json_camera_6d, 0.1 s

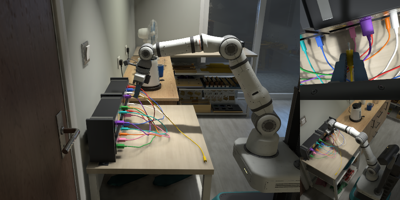R -67 -25 1332, -24 89 40, 19 -36 91, 11. Base. Camera 624, -1 -93 -36
{"arm": {"position": [-0.067, -0.025, 1.332], "rotation": [-0.952, -0.293, 0.087, 0.194, -0.359, 0.913], "gripper": 0.011}, "base": [0.000, 0.000, 0.000]}

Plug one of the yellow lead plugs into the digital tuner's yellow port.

{"arm": {"position": [-0.084, -0.013, 1.331], "rotation": [-0.967, -0.256, -0.017, 0.079, -0.360, 0.930], "gripper": 0.000}, "base": [0.000, 0.000, 0.000]}
